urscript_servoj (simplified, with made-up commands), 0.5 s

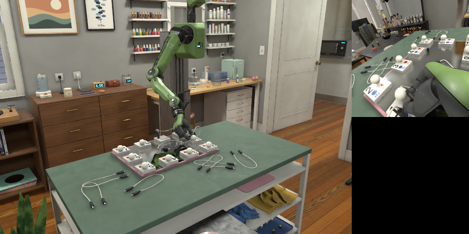R joints -9 44 71 -26 124, 459 -568 884, 70 13 -70, 9 -99 -9, 7, tips 15 32 124, 15 66 125, 7 43 70, -10 40 64. Torso joints 850. Base. Camera 1286 -1675 1415, -61 73 -29, 77 64 -2
servoj([-0.1530, 0.7648, 1.2317, -0.4568, 2.1598])
rq_move(235)
set_thumb([0.015, 0.032, 0.124])
set_index([0.015, 0.066, 0.125])
set_middle([0.007, 0.043, 0.070])
set_ring([-0.010, 0.040, 0.064])
set_torso([0.850])
set_base([0.000, 0.000, 0.0000])

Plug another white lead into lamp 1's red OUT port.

servoj([-0.2520, 0.8390, 1.3328, -0.4891, 2.2628])
rq_move(228)
set_thumb([0.015, 0.029, 0.124])
set_index([0.015, 0.064, 0.125])
set_middle([0.007, 0.043, 0.074])
set_ring([-0.010, 0.040, 0.066])
set_base([0.000, 0.000, -0.0005])
